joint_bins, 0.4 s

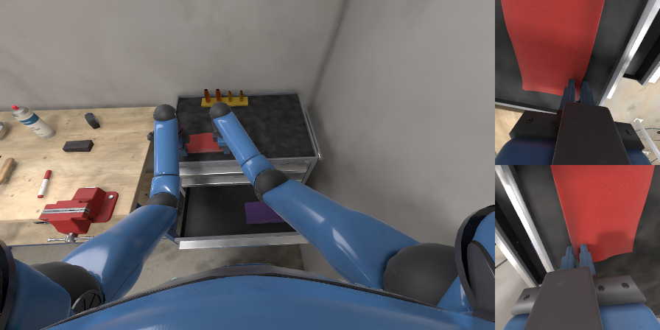R joints -28 46 53 -2 -96 -64, 629 64 974, 6 0 -100, 100 2 6, 13. L joints 4 32 78 0 -107 -93, 626 254 974, 5 1 -100, -100 -2 -5, 13. Torso joints 744. Base. Camera 99 -4 1657, 54 -2 -84, -5 -100 0

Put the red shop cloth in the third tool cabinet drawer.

129 131 123 129 129 127 17 127 129 127 127 129 128 0 128 128 128 128
